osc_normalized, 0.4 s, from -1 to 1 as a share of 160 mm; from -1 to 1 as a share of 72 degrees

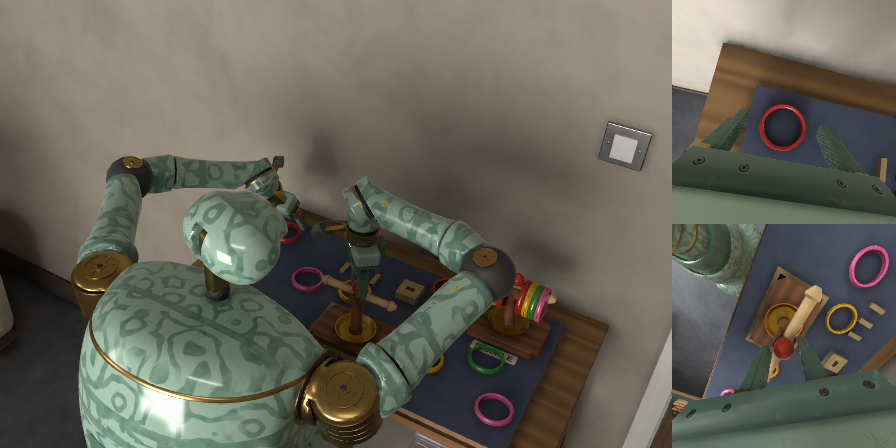R 456 -64 1022, 0 0 -100, 75 66 0, 38. L 679 260 916, 49 -1 -87, 0 -100 1, 95. Base. Camera -607 -587 2085, 70 38 -61, 50 -86 3

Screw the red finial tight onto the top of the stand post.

[-0.002, 0.002, -0.003, 0.001, -0.003, 0.679, 0.31, 0.000, 0.000, 0.000, 0.000, 0.000, 0.000, -0.73, 0.000, 0.000, 0.000]
